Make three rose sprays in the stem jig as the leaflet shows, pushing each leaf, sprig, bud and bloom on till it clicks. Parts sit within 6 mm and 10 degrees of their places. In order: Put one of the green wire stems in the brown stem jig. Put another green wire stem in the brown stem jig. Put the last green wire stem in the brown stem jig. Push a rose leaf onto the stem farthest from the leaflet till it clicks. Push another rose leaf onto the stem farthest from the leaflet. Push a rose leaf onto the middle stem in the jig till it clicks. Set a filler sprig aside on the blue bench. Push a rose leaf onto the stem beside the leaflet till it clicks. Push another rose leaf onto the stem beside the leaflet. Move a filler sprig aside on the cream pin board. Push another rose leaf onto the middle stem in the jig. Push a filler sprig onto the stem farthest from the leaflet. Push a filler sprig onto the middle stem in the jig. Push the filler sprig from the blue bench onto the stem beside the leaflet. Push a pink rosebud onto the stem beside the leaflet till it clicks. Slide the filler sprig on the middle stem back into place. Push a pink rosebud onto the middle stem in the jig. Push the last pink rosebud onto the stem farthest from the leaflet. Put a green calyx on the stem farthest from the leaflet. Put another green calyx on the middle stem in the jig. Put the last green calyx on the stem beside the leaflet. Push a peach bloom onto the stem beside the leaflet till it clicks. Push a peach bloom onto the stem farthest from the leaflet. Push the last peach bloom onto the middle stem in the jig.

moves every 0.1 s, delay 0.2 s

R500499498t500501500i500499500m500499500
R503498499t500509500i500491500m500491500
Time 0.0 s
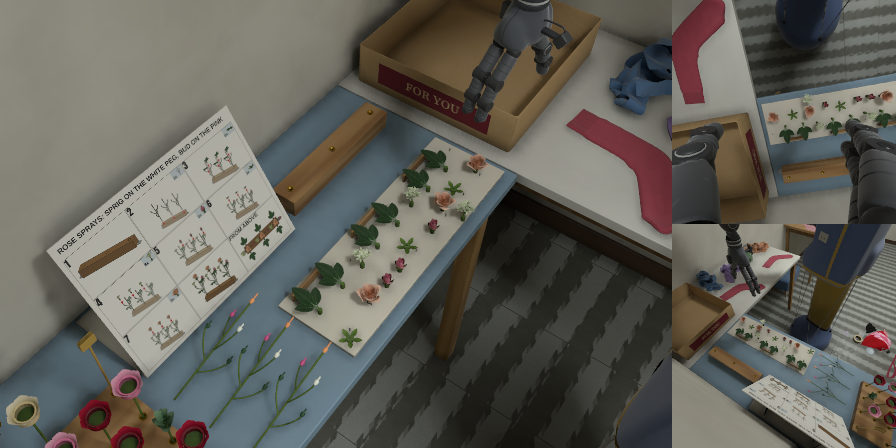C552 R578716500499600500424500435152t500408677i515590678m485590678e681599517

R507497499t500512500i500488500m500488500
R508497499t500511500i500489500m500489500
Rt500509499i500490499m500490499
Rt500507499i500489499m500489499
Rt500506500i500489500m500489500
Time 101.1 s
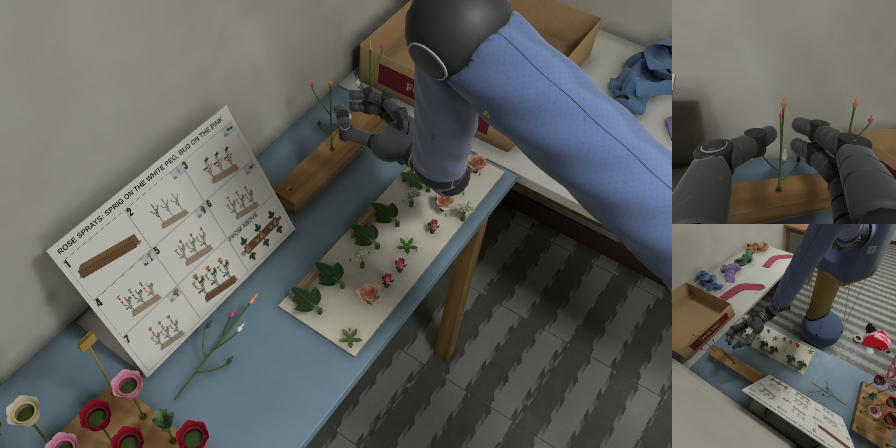C552 R506748514432507573574501568018t500479677i515519678m485519678e537623417

R492498485
R490497486
R488498488e506500508
R487499491e504502507
R486499493e502502505
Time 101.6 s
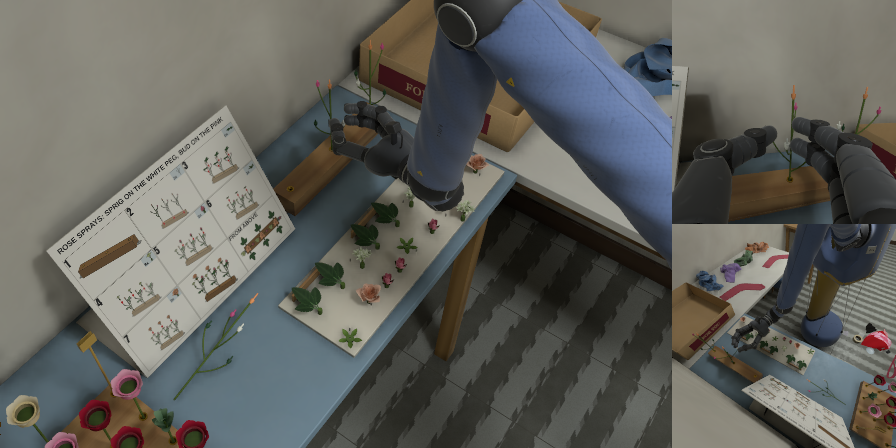C552 R502749508433507574574502567018t500479677i515519678m485519678e547618426

R486498495e500503504
R486498496e498504502
R486498498e495505500
R488498500e493506498
R491498500e493505497
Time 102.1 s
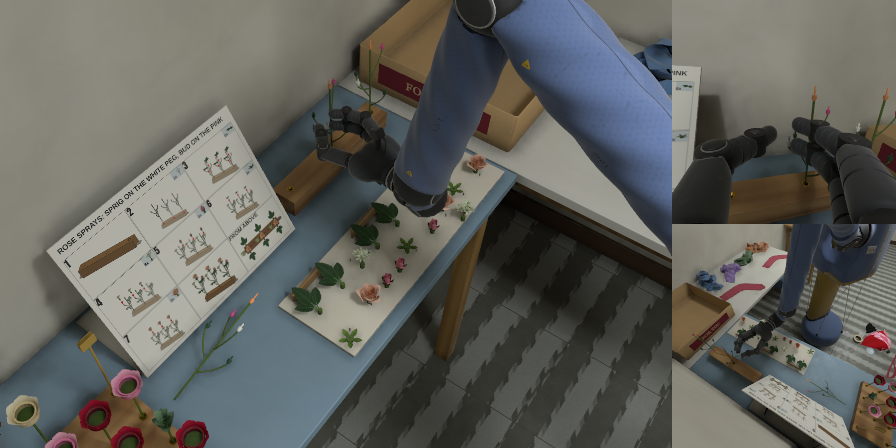C552 R494749505433507574574502567018t500479677i515519678m485519678e551618430

R493499500e493505497
R496498500e493504497
R500498500e492504496
R504498499e492504496
R507498498e495503498
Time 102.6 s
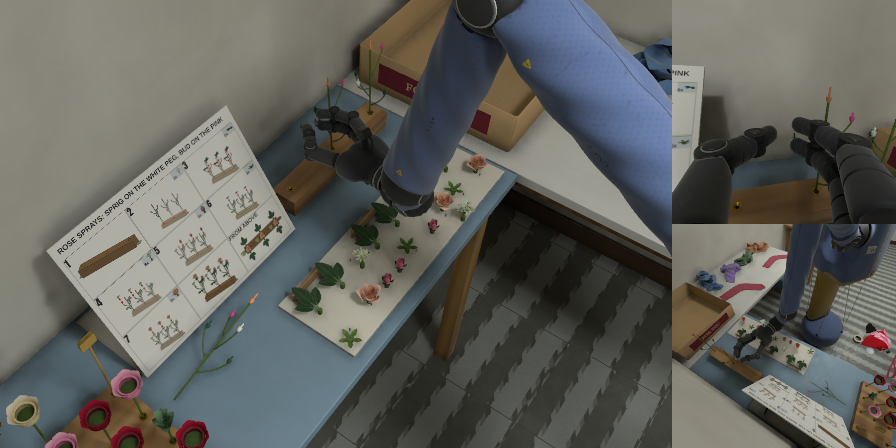C552 R489749506433507574574502567018t500479677i515519678m485519678e550618429

R507498497500500500500e496503499
Re496504499
hold
hold
hold
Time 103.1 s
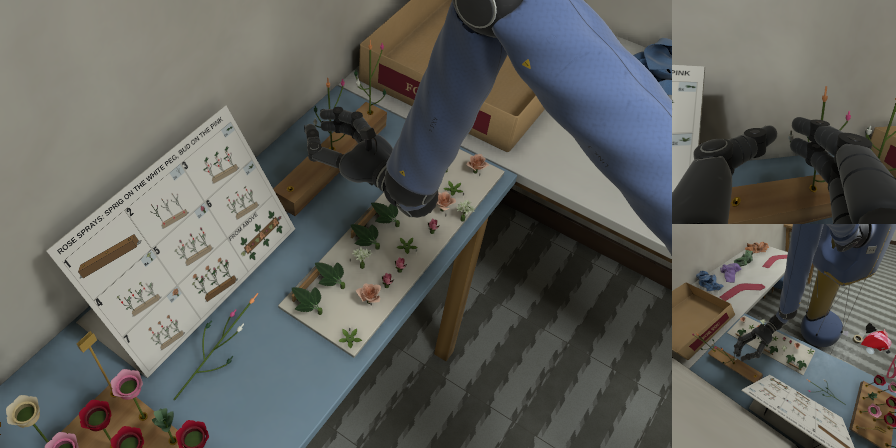C552 R491749505433508574574502567018t500479677i515519678m485519678e550618429

R506497494498500498500
R510496488494500495500
R513494480490501493500e486477461
R513495474487503492500e510467478
R508498474485507493500e531469504
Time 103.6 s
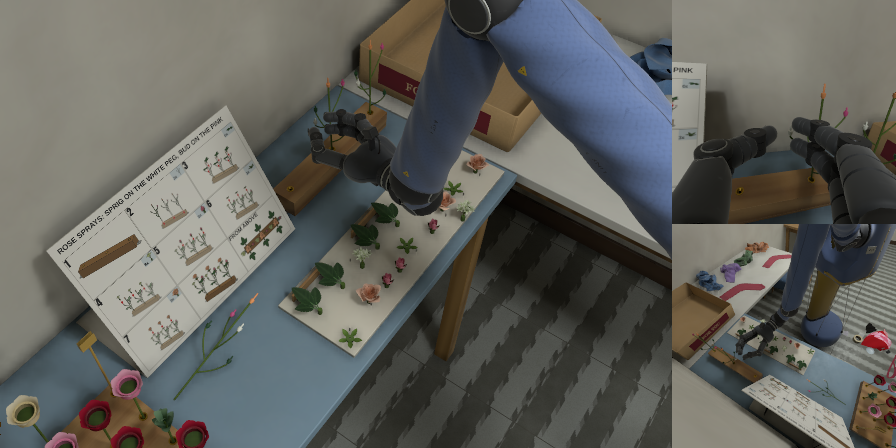C552 R494749501434517573574502567018t500479677i515519678m485519678e547612419

R498501475484510495500
R491502475484512497500
R487503471483515499500
R485503465480518500500e514497512
R484503461478520502500e526508534
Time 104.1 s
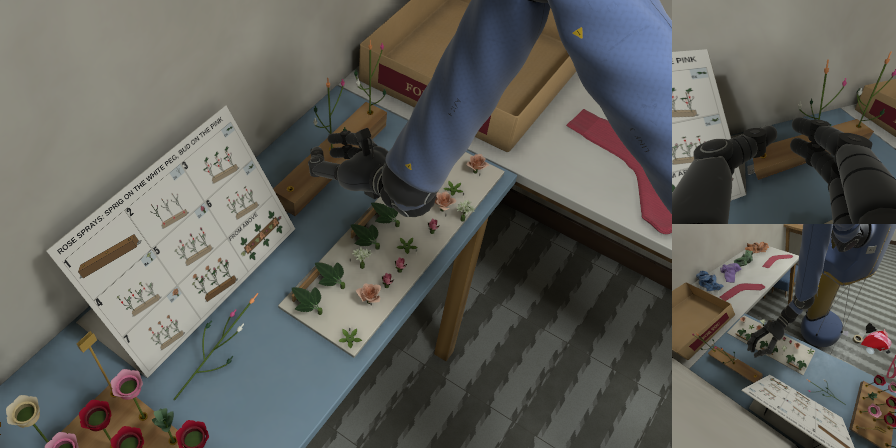C552 R494751487449543574585513551018t500479677i515520678m485520678e560600421

R483503458476521505500e530520548
R483505459476522508500e518522538
R482505459477522510500e504518521
R481505458479521513500
R482505457480521515500
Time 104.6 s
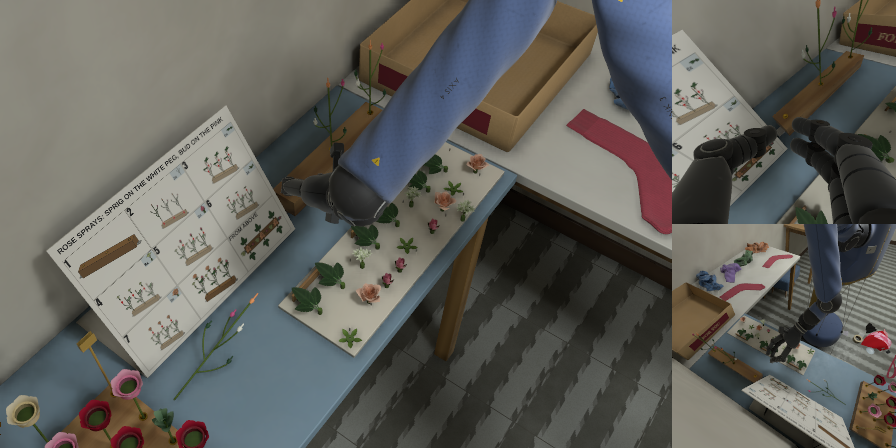C552 R486754466469569565594535508018t500479677i515520678m485520678e570605436

R484506458482520516500
R484506458485519516500
R483507455490514512500e479516497
R482509452494508507500e469512484
R481510450e462509475
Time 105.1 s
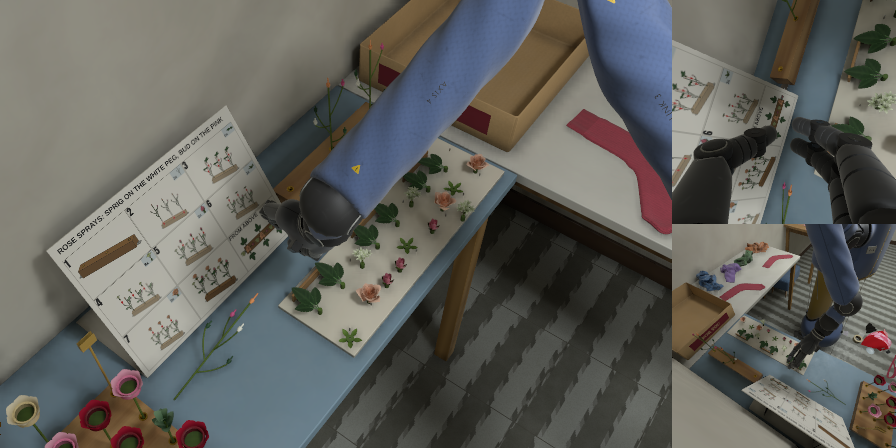C552 R477758443470579553577553465018t500479677i515520678m485520678e566612439

R480510450e460509469
R481510451500500501500e460508466
R483511454e463509466
R486509463e471508473
R491507474e482513489
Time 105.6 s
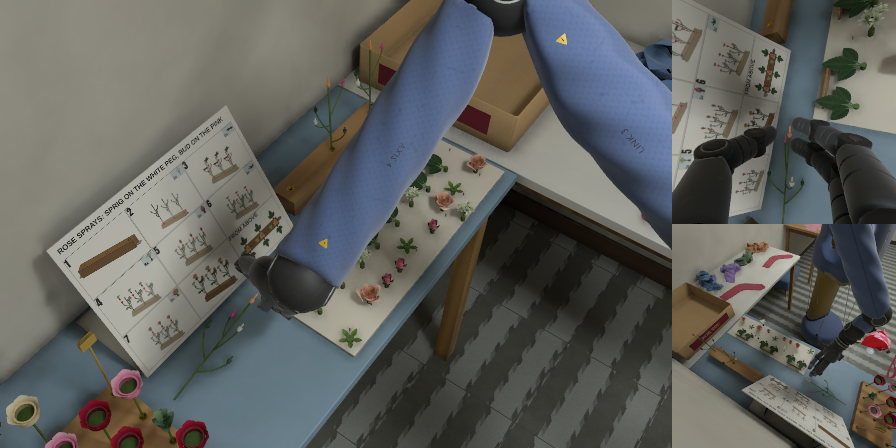C552 R467765417470579553574555461018t500479677i515520678m485520678e546615421

R496502486e492513502
R500500495e498508506
Re499504503
hold
hold
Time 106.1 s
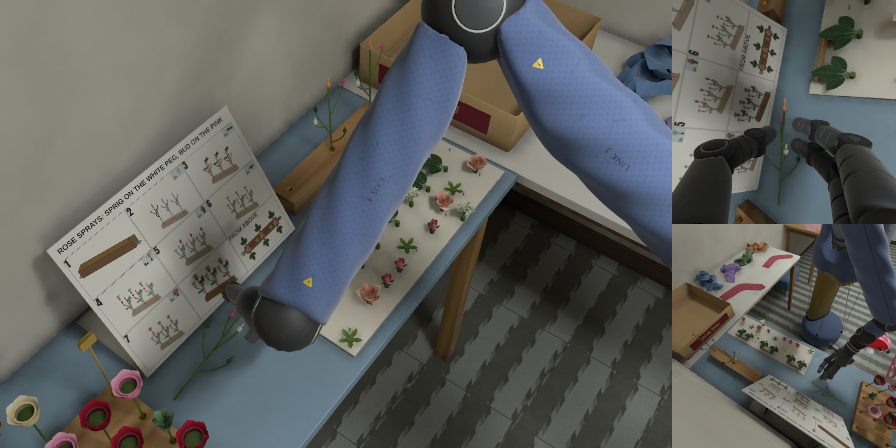C552 R464767410469579552575554461018t500479677i515520678m485520678e541618417

hold
hold
R499502503
R497508507
R494516512
R492521514
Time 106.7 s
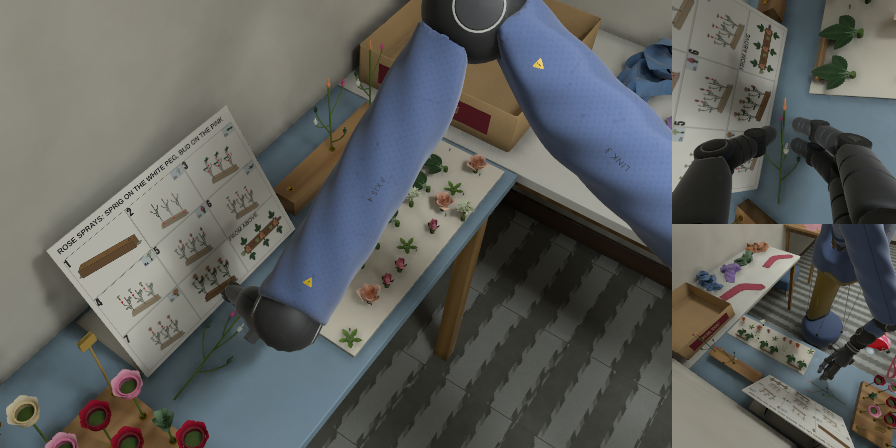C552 R463769411469579553575554461018t500479677i515520678m485520678e540619418

R493520513501499501500
R495514511
R497510508
R498508506
R498506504
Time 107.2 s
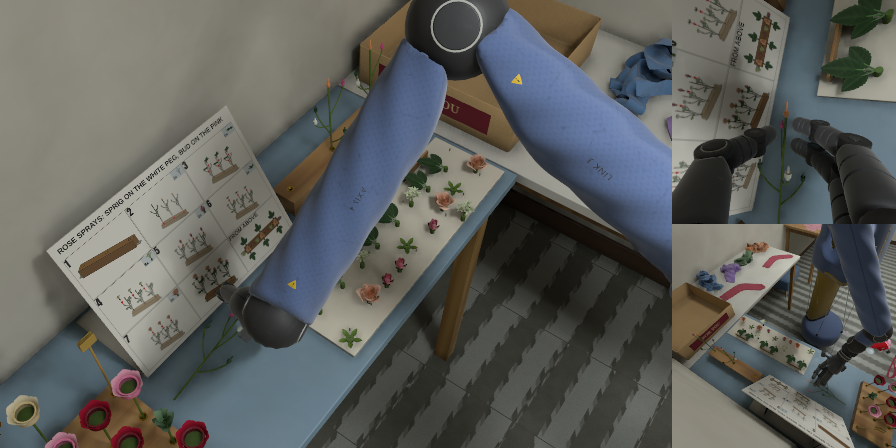C552 R459778418469579553574555462018t500479677i515520678m485520678e537626419

R499503503
R500500501
hold
hold
hold
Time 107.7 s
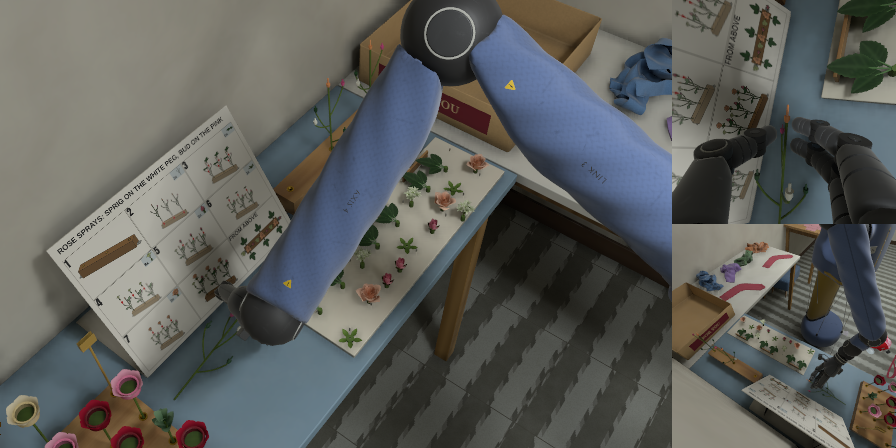C552 R458781420468579553574555462018t500479677i515520678m485520678e536628420

hold
Rt500505500i500495500m500494500
hold
Rt500505500m500494500
Rt500505500i500495500m500494500
Rt500505500i500495500m500494500
Rt500505500i500495500m500494499
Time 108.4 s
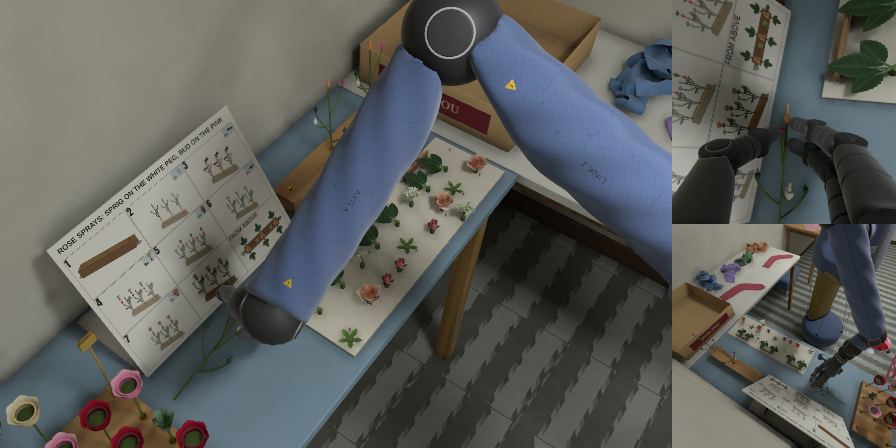C552 R458781419468579553574555462008t500484677i515515678m485514679e536628420

Rt500502500i500495500m500498499
Rt500502499i500499500m500498499
Rt500505497i500498498m500496498
Rt500508496i500496497m500493497
hold
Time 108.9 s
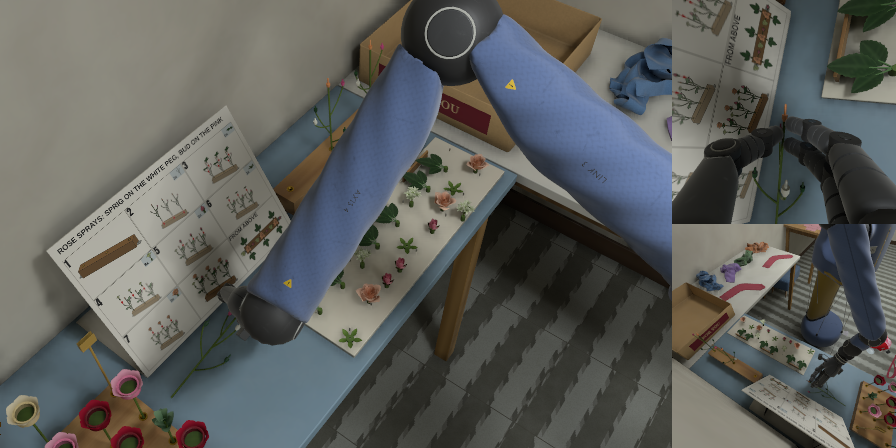C552 R458781419468579553574555462001t500488677i515511679m485510679e536628420

hold
Rt500506498i500496499
R501496499
R501492499
R501488499
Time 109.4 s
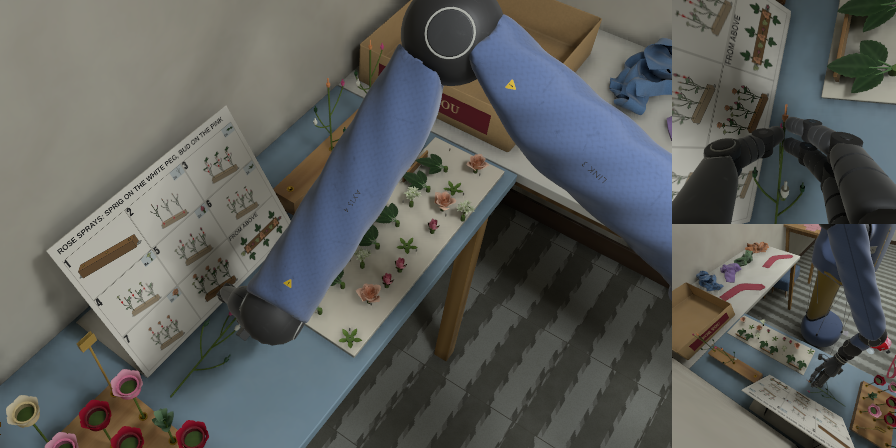C552 R458781419468579553574555462000t500489676i515511678m485510678e536628420

R502484500
R502480500
R501480500
R501485499
R501490499
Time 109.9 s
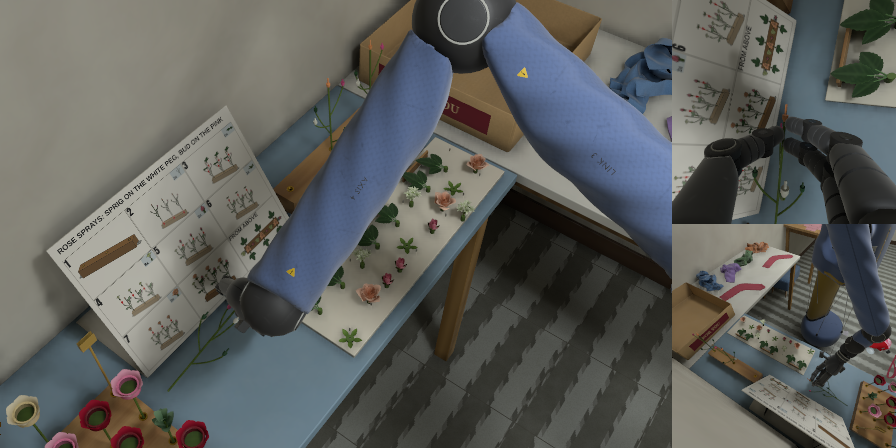C552 R458772419468579553574555462000t500489676i515511678m485510678e540623421

hold
hold
hold
hold
hold
R504492504
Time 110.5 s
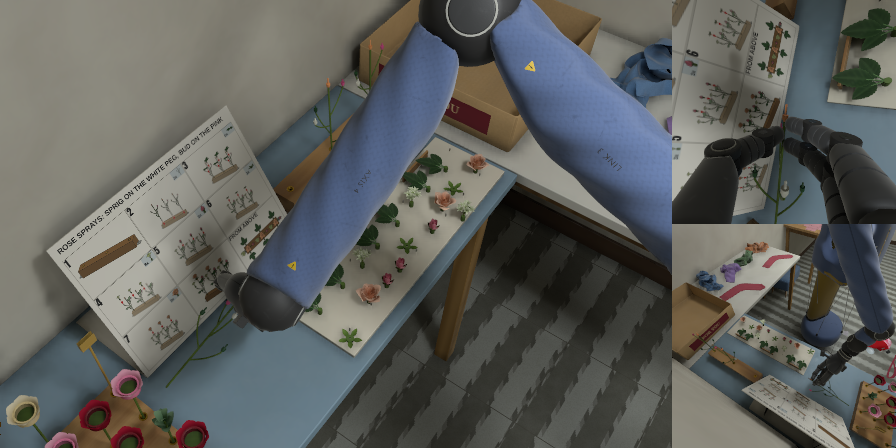C552 R458771419468579553574555462000t500489676i515511678m485510678e541622421

R506484510
R510473519
R514465525500500499500
R517463530503498496500
R517465532506495493500
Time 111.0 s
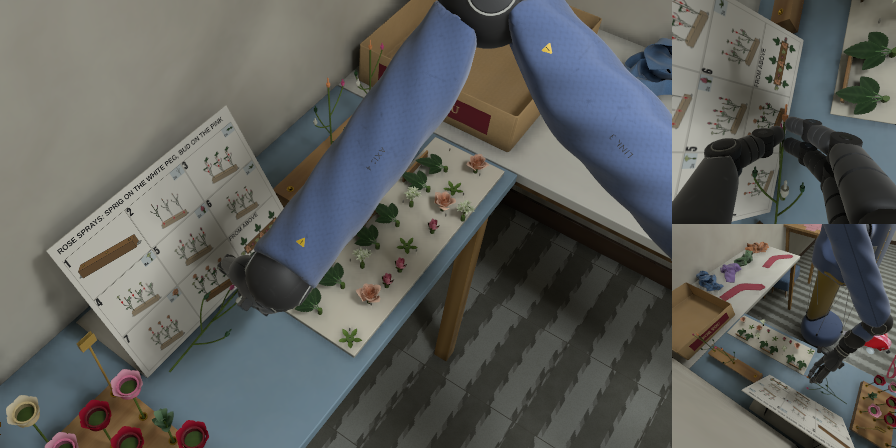C552 R461761427468579553575555463000t500489676i515511678m485510678e551617429

R515469532511490489500
R515472532516486485500
R516477531520485483500e492481474
R517479532522484484500e490485475
R518482532524484487500e494500494
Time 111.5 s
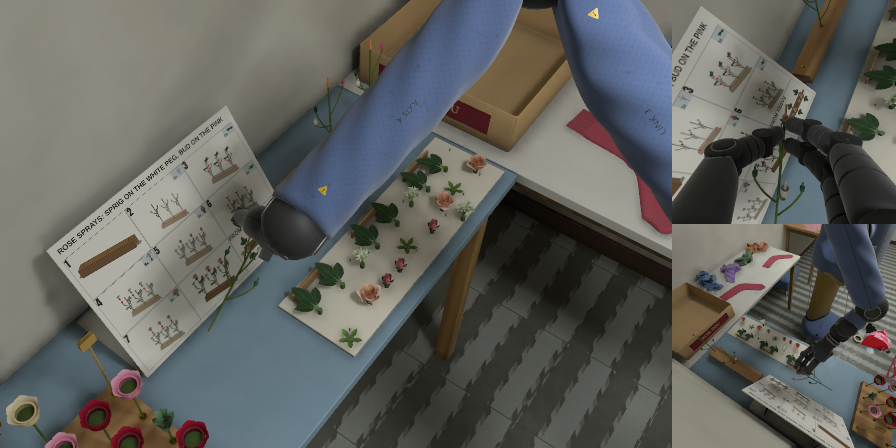C552 R469747444473572564590543490000t500489676i515511678m485510678e559607427

R519484534524485489500e495506501
R520487535524485491500
R519487534525484494500
R519487532526484496500
R519488532525485498500e477509484
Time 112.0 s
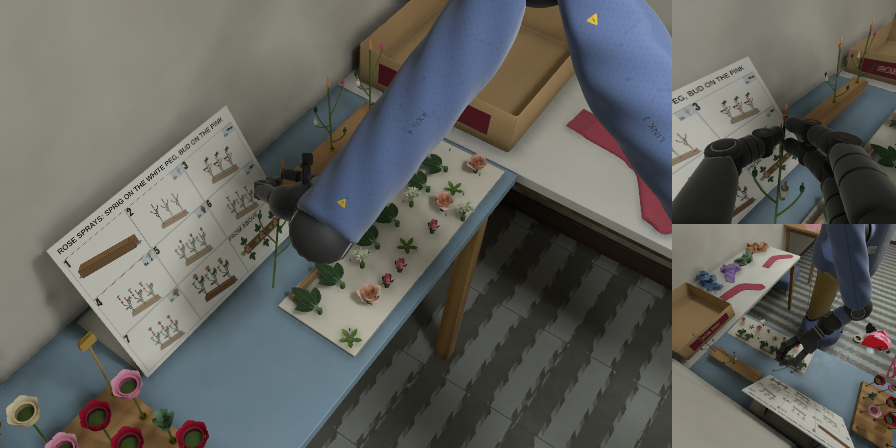C552 R477739464463546580593522531000t500489676i515511678m485510678e557604423

R518488532524486501500e468512477
R517488531523486503500e464521479
R516487527521487504500
R515488524518489504500
R511491518514492504500e459542486
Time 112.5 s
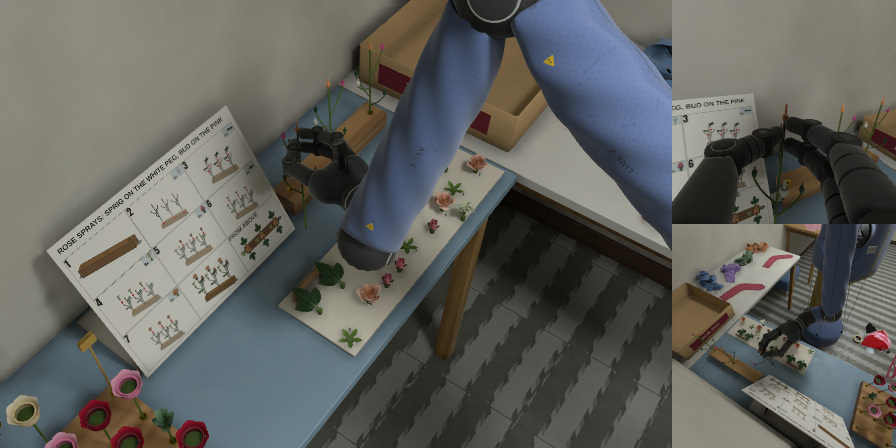C552 R485732480441512580581504559000t500489676i515511678m485510678e545610414

R507494511509495503500e453540467
R503495504506497503500e450538452
R503495503505497502500e452540446
R503497502504498502500e461538455
R502498501
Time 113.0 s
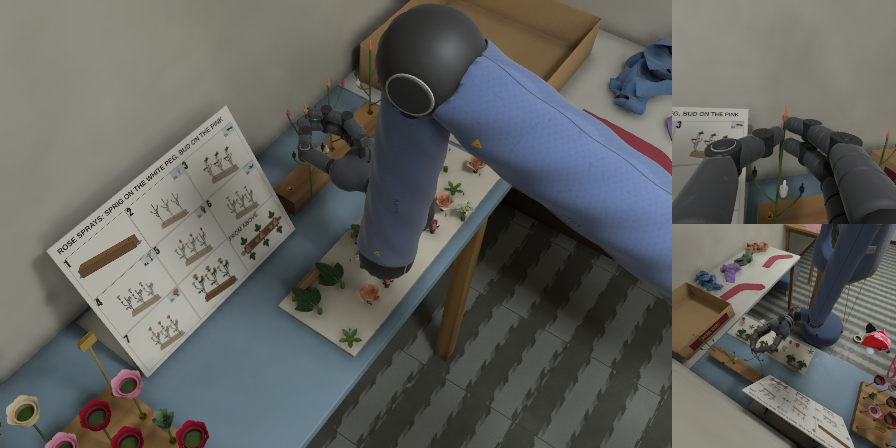C552 R488729486433497574574498567000t500489676i515511678m485510678e523627394

Ri500495498m500495499e493510494
hold
hold
hold
hold
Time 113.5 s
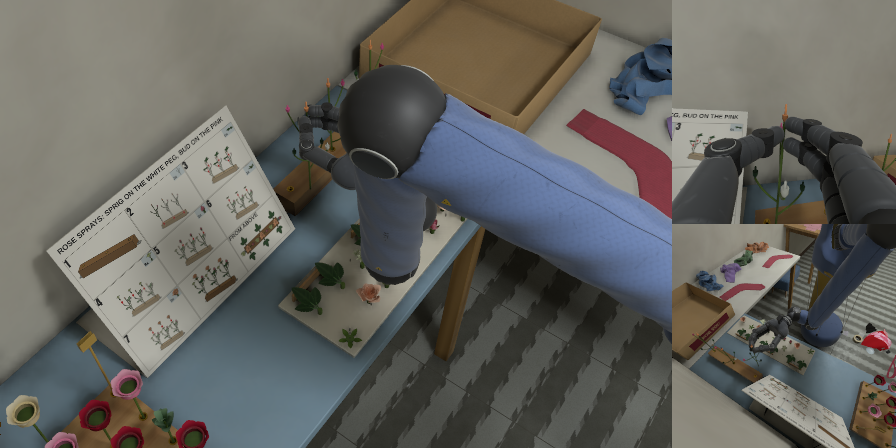C552 R488729487433495574574498567000t500489676i515510678m485510679e518632387

hold
R503499499
R503499498
hold
hold
R502499499
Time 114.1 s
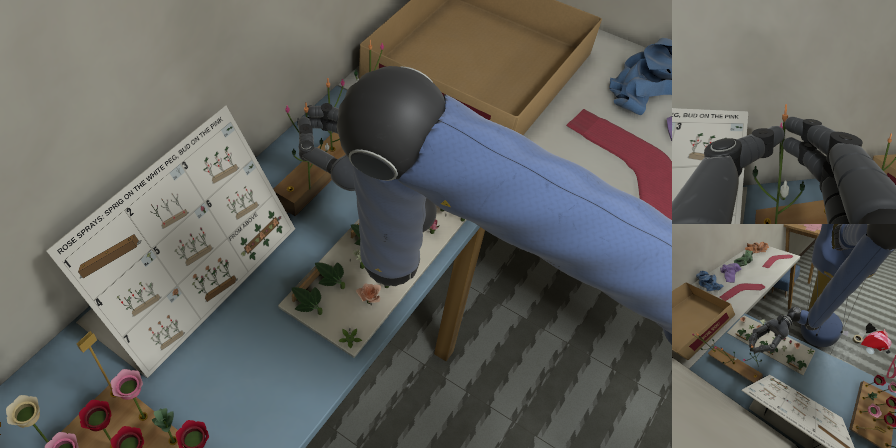C552 R488729487433495574574498567000t500489676i515510678m485510679e518633387

hold
R500500501e503498509
R497501502e507494515
R492503505499500500500m500494497e515489524
R488505508e520485532
R487506509499500500500e522485535
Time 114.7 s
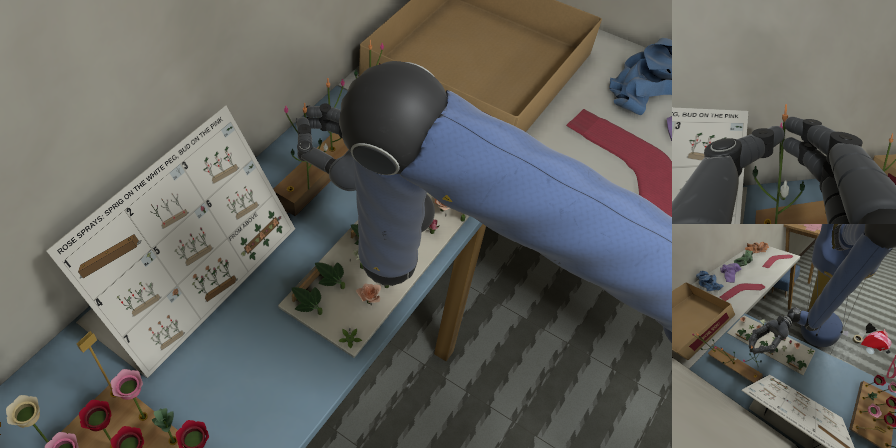C552 R486730487433495574574497567000t500489676i515510678m485510679e521630392

R486507509498499500500e520487528
R489505507e514490518
R493503503499499499500e508494508
R498501500e502497500
Re497500495
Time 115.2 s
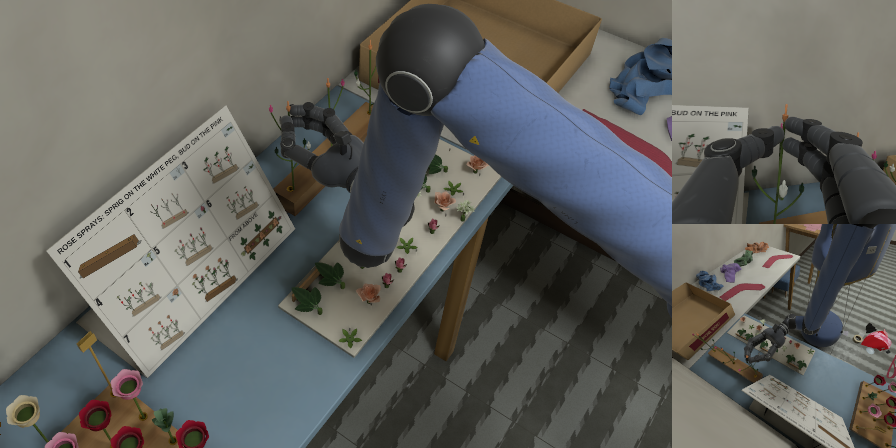C552 R478733492433496574574499567000t500489676i515510678m485509678e530625407

hold
hold
hold
hold
R502499500e502505506
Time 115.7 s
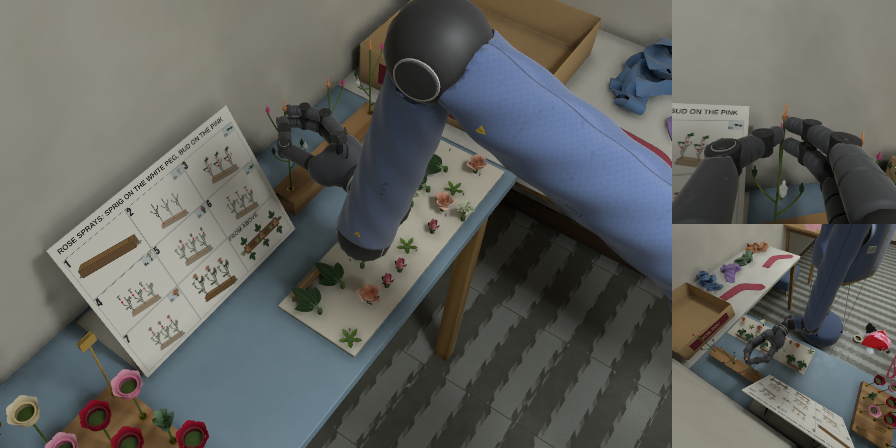C552 R478733492432497574574499568000t500489676i515510678m485509678e531624406

R501500501501500501500e506507517
R501501502502500501500e508510522
R501503502e507511521
R501503500e508510520
R502503499e508510519
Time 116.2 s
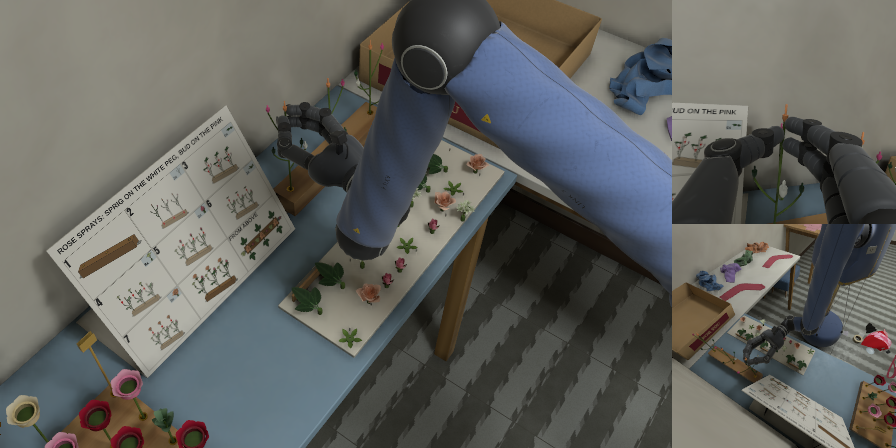C552 R477735494433496574574498567000t500489676i515510678m485509678e535625415

R502503498e507509515
R502501498e506507512
hold
R502499498
hold
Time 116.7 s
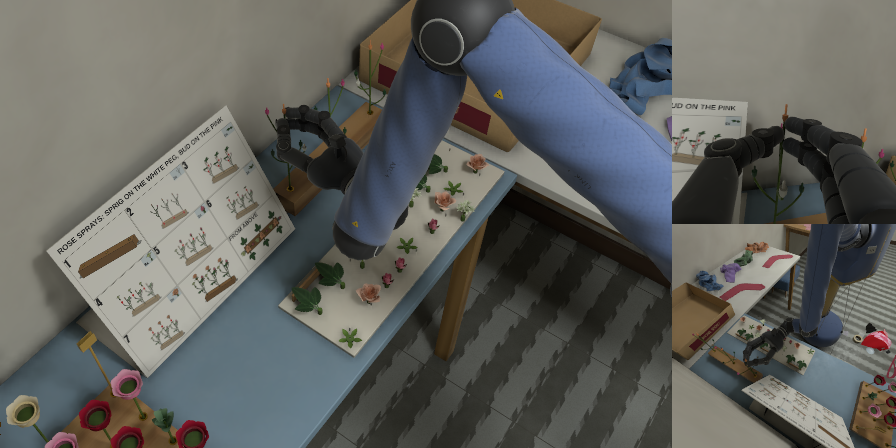C552 R477736494433496574574498567000t500489676i515510678m485509678e540627425

hold
hold
R503501499
R502504499
R502508499
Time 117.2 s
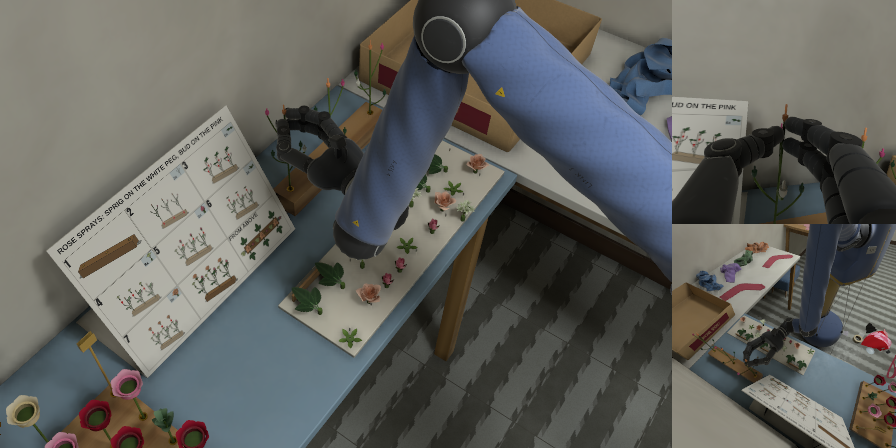C552 R477737494432496574574498568000t500489676i515510678m485509678e540627424

R502511498
R503513499
R503513498
R503510498
R503506498e502514510
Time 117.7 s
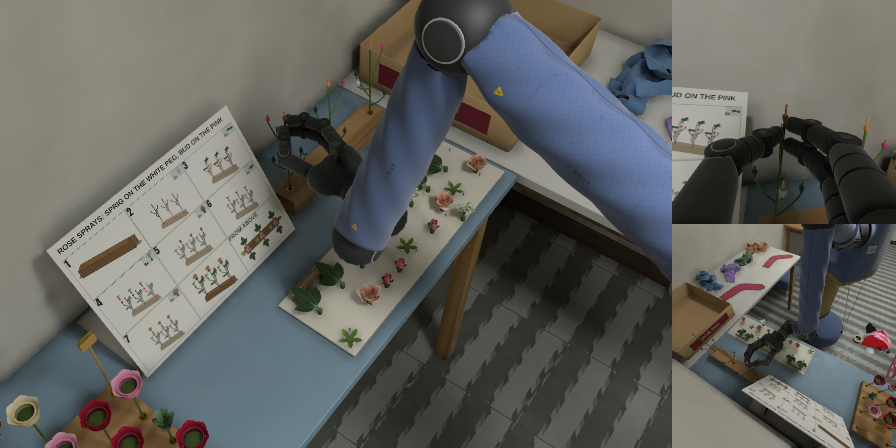C552 R477742494433496574574498567000t500489676i515510678m485509678e542635432

R502501498
hold
Rt500503499i500499500m500496499
Ri500500501
hold
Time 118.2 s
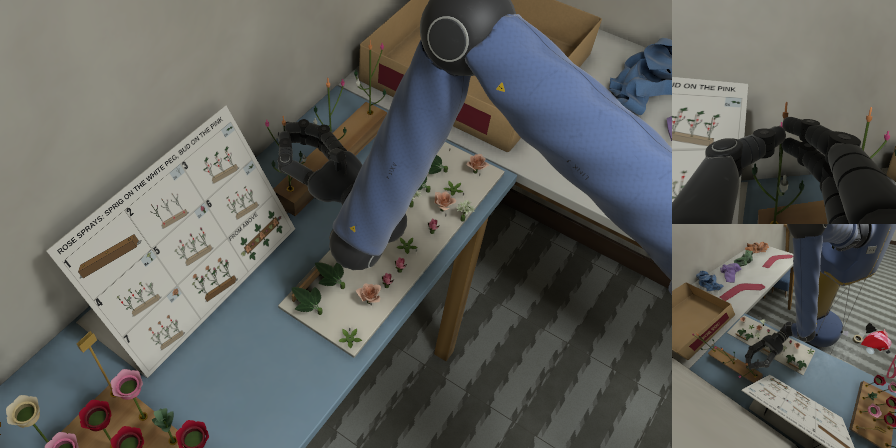C552 R477745494432496574574498568000t500491676i515507677m485508678e543638436

Ri500499500
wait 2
Rt500502500m500498500
Rt500501500i500501500m500501500
Rt500499500i500502500m500502500
Rt500497499i500503500m500503499
Rt500495500i500504501m500504500
Rt500491500i500509501m500509500
Rt500490500i500509500
Rt500494500i500507500m500506500
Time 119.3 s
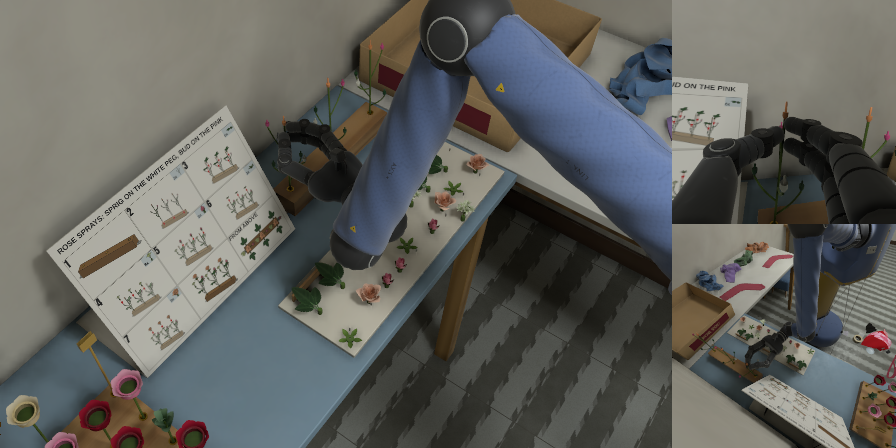C552 R477745494432496573574498568002t500487676i515511677m485512678e543638435

hold
Ri500502501
R505498495499501499500
R510497491498501498500
R514496484496500497500
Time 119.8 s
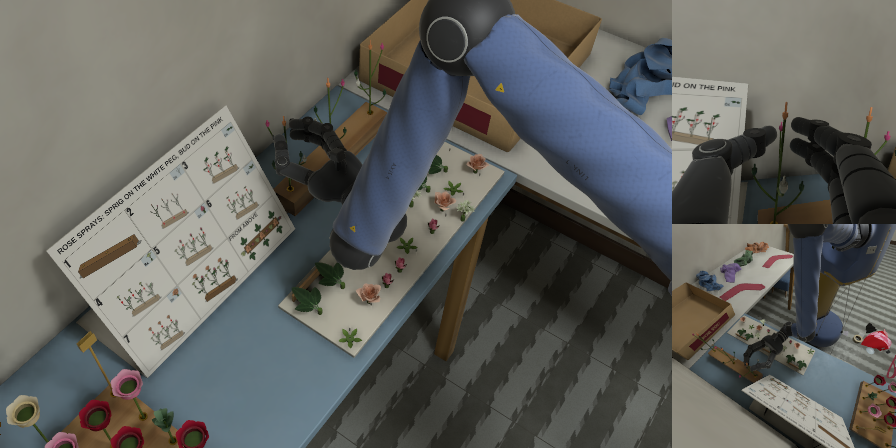C552 R477745494432496574574498568018t500479676i515519678m485519678e543637434

R520497480494500495500
R519500479493500494500e488468459
R513507483495501495500e495485482
R506512487e497504501
R500511489e497512507
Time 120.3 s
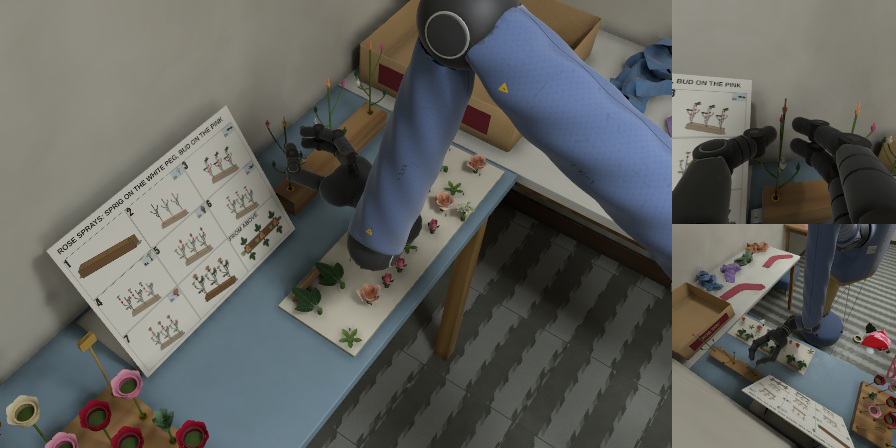C552 R484745485433508574574498568018t500479676i515520678m485519678e541625424

R495505487499500500500
R492500485
R491498484
R489499487
R488499490
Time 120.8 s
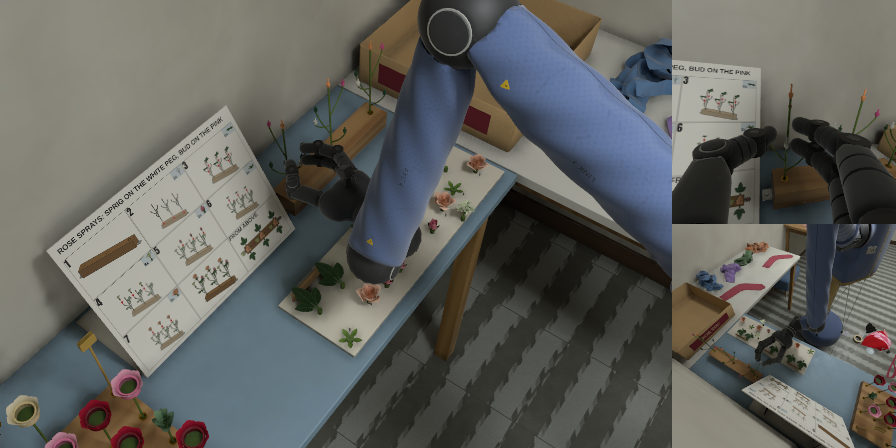C552 R481749480433510574574498567018t500479676i515520678m485519678e541629427

R487499492
R486498494
R485498496
R487498497
R489499498e500500500
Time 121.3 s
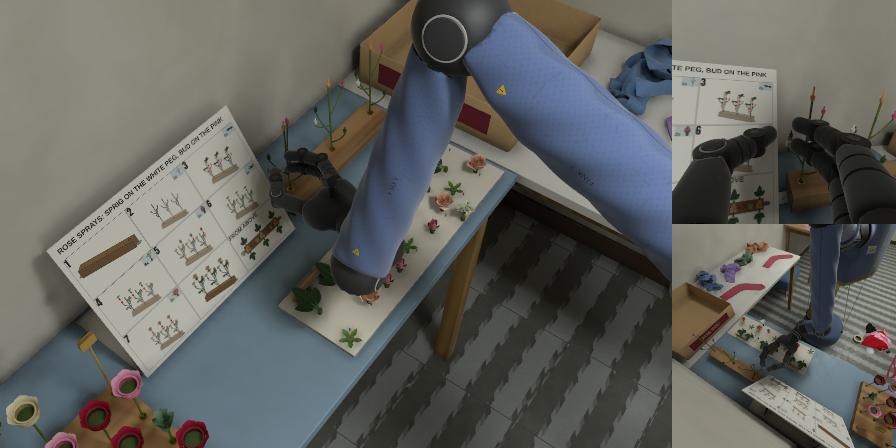C552 R474749476433509574574498567018t500479676i515520678m485519678e539629424

R492499500e503501504
R495499501
R498498500
R501497498
R505498497
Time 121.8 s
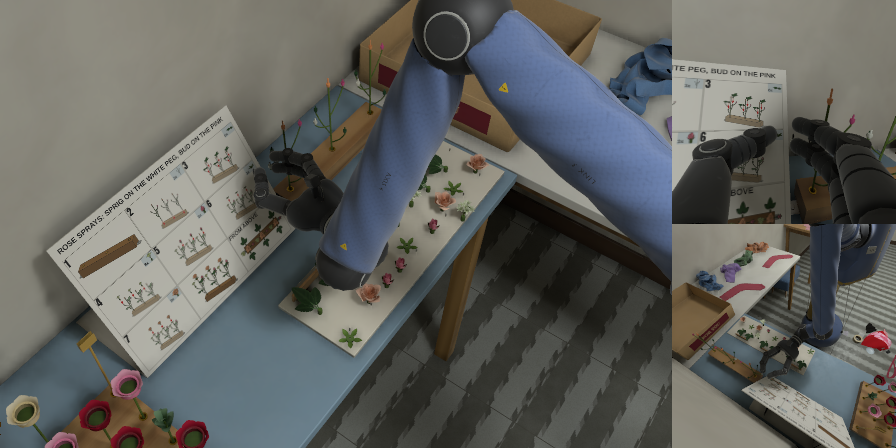C552 R468749477433509574574498567018t500479676i515520678m485519678e540628425

R508498497
R508499497
hold
hold
R502498499
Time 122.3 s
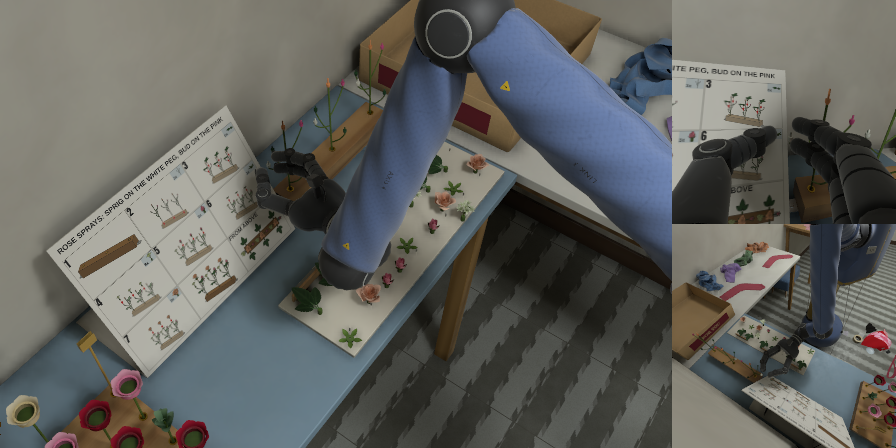C552 R470749476433510573574498568018t500479676i515520678m485519678e540629426

hold
R505498496499500499500i500498499m500499499
R508497491497500497500t500503499i500496499m500496499
R513495486493501494500t500500501i500499500m500499500
R519495482489502490500t500502499i500498499m500498499
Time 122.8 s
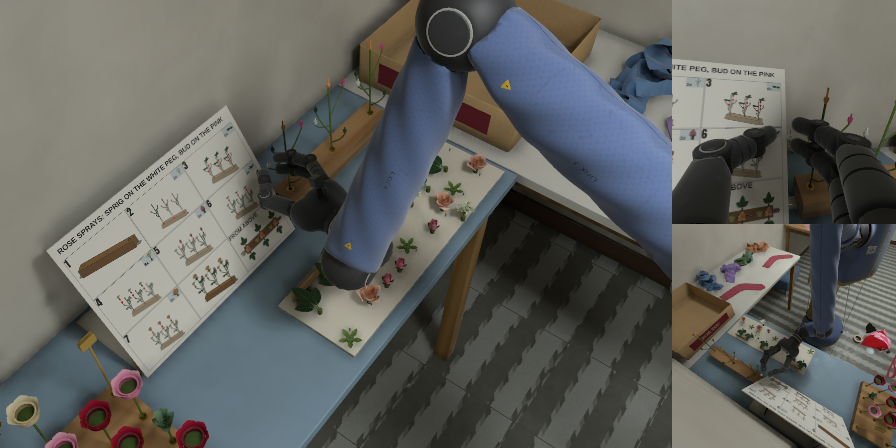C552 R471749475433512573574498568016t500480676i515518678m485518678e541626425

R522496483485503487500t500505499i500496499m500496499
R522500490482505486500t500501500i500499500m500500501
R521503497481506485500t500502500i500499500m500499500
R520505500480506485500t500499501i500501501m500501501e544469513
R519505501480506485500t500501500i500499500m500499500e542476516
